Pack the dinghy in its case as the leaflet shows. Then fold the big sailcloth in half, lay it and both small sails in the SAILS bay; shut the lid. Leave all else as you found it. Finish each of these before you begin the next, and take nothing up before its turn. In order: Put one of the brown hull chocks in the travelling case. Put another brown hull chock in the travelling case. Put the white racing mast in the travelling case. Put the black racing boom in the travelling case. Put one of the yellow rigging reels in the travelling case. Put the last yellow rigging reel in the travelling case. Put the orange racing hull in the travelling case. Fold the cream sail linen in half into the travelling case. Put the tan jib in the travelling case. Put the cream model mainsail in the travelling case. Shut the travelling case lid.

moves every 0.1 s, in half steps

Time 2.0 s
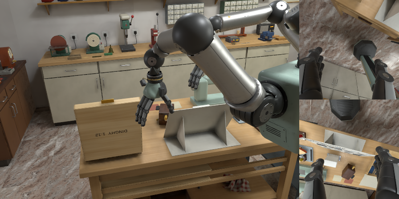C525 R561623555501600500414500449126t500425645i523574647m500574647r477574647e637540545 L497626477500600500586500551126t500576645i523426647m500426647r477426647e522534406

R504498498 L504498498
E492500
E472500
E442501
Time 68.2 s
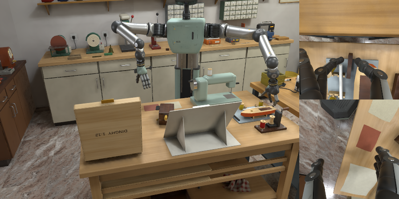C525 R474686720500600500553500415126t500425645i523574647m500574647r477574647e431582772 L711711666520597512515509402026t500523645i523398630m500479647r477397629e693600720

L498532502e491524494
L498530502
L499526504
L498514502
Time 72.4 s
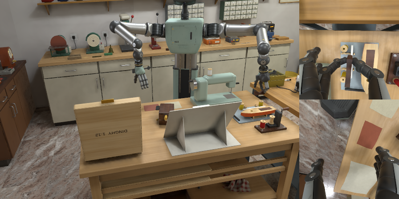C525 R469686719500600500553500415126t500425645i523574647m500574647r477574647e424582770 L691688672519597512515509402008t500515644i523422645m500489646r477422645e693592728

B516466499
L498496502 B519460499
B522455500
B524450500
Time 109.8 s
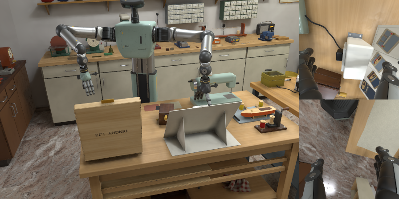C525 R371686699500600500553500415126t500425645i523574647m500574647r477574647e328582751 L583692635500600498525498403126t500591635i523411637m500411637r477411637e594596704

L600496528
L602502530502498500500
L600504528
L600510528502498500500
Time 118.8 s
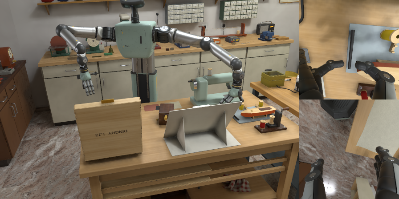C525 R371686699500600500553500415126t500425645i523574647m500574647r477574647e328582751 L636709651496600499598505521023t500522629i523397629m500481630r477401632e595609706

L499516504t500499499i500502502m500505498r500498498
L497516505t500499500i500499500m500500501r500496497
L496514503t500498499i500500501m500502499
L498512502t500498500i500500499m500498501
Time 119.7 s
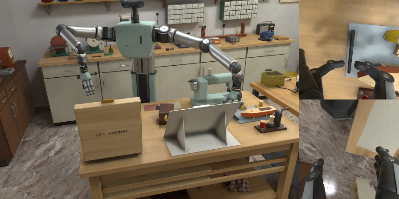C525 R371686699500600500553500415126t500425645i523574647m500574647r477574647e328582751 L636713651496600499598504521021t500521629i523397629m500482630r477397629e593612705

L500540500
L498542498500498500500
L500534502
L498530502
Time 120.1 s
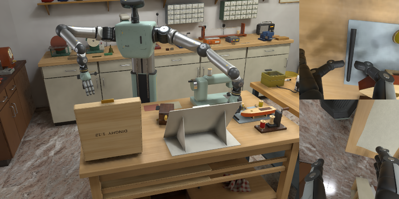C525 R371686699500600500553500415126t500425645i523574647m500574647r477574647e328582751 L636722651496600499597505522021t500521629i523397629m500482630r477397629e588619700

L499528504
L499516504
hold
Lt500498501m500503500
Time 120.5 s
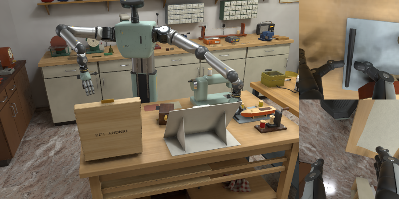C525 R371686699500600500553500415126t500425645i523574647m500574647r477574647e328582751 L636725651496600499597504522020t500520627i523397629m500482630r477397629e585623698

Lt500497501m500505500
Lt500497502
Lt500497502m500505501
Lm500504501
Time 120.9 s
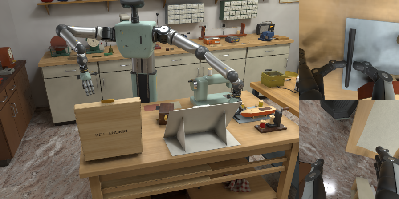C525 R371686699500600500553500415126t500425645i523574647m500574647r477574647e328582751 L637725651496600499597504522012t500517627i523397629m500487630r477397629e585623698

Lt500498501m500505500
Lt500497501m500505500
Lt500501501m500501500
Lt500499500i500503503m500503498r500503503
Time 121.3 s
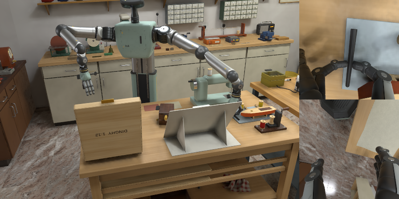C525 R371686699500600500553500415126t500425645i523574647m500574647r477574647e328582751 L637725651496600499597504522008t500515628i523397629m500490631r477397629e585622698

Li500506505m500504497r500506505
Lt500498500i500506505m500505498r500506505
Li500506505r500506505
Li500506505r500506505
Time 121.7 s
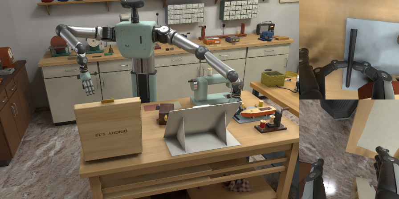C525 R371686699500600500553500415126t500425645i523574647m500574647r477574647e328582751 L637725651496600499597504522007t500515627i523403634m500490630r477403634e585623698

Li500507505r500506505
hold
L494500501500502502500
L494492501i500505503
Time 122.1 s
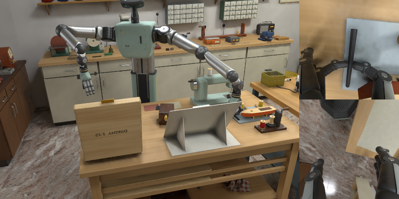C525 R371686699500600500553500415126t500425645i523574647m500574647r477574647e328582751 L637725651496600499598504522007t500515627i523410639m500490630r477408638e585623698

L494484501500502502500
L499478504t500496499i500505503
L499478504
L496478503
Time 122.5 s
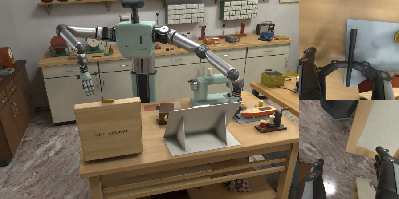C525 R371686699500600500553500415126t500425645i523574647m500574647r477574647e328582751 L636723651495600499598505521007t500515629i523414641m500491630r477409639e587620699

L496482503
Li500502501m500505498
hold
hold
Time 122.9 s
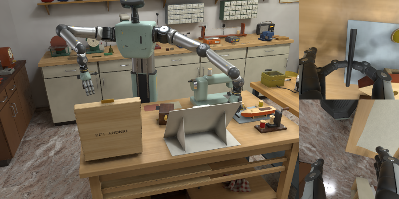C525 R371686699500600500553500415126t500425645i523574647m500574647r477574647e328582751 L636720651495600499598505521007t500515629i523416643m500490631r477409639e588618699

hold
hold
L497496505
hold
hold
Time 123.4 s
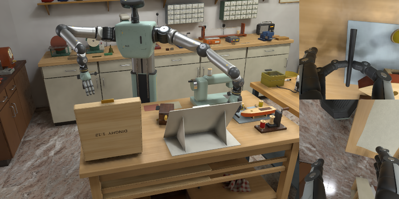C525 R371686699500600500553500415126t500425645i523574647m500574647r477574647e328582751 L636720651495600499598505521007t500515629i523417643m500490631r477409639e588618700

hold
L496466503
L494434501
L488420500
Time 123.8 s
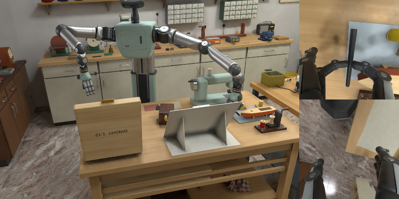C525 R371686699500600500553500415126t500425645i523574647m500574647r477574647e328582751 L636716651495600499598505521007t500515629i523417643m500490631r477409639e592612703

L473422497500498500500
L449424492496490499500
L430424486494484499500
L419426486494482499500
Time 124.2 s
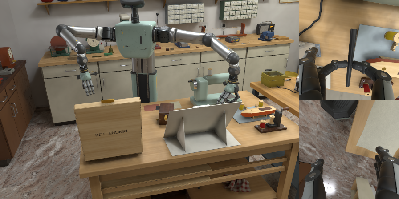C525 R371686699500600500553500415126t500425645i523574647m500574647r477574647e328582751 L626698649496600496596505527007t500515629i523417643m500490631r477409639e601602715

L413432483492482502500
L407442483492482502500
L402452482492480502500
L398466480493478504500
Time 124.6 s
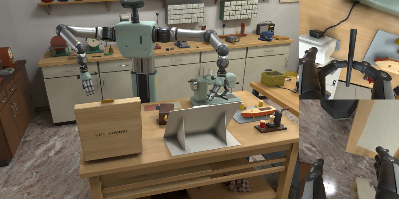C525 R371686699500600500553500415126t500425645i523574647m500574647r477574647e328582751 L609686645497600491592507539007t500515629i523417643m500490631r477409639e604599723

L395476479493478504500
L394488479491478504500
L394494479491478504500
L394498481491478504500
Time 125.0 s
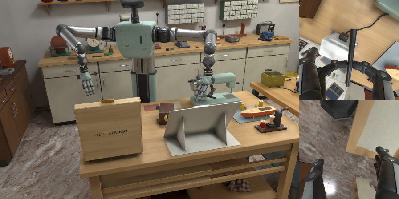C525 R371686699500600500553500415126t500425645i523574647m500574647r477574647e328582751 L586682639497599484584511553007t500515629i523417643m500490631r477409639e603599720

L392498480491478504500
L394498481491478504500e480500455
L394498479491478506500e478498452
L394498479491478506500
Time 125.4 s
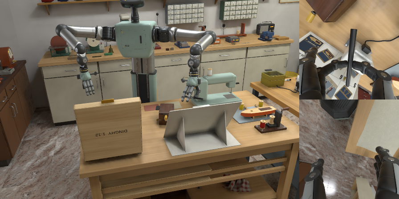C525 R371686699500600500553500415126t500425645i523574647m500574647r477574647e328581751 L560682633498597476572518567007t500515629i523417643m500490631r477409639e599599712

L394498481491480506500
L394498481489480506500
L392500480489478506500
L394500479491478508500
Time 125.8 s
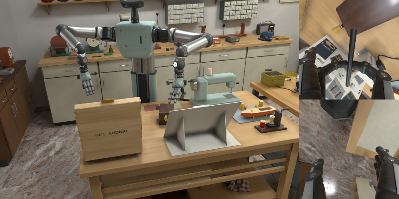C525 R371686699500600500553500415126t500425645i523574647m500574647r477574647e328582751 L539682629499595469561525575007t500515629i523417643m500490631r477409639e590601699

L394498479491480508500e439504433
L396498481489480506500
L396496481489478506500
L396498481491480508500
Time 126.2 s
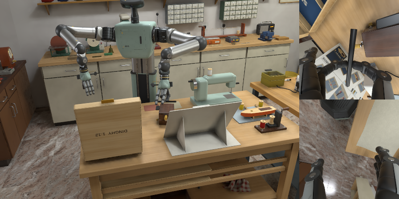C525 R371686699500600500553500415126t500425645i523574647m500574647r477574647e328582751 L513682623500592461545535583007t500515629i523417643m500490631r477409639e576603685

L392500480490480510500e412498443
L394500481490480510500e407488448
L396500481489480508500e402498453
L396506481490480510500e398512462
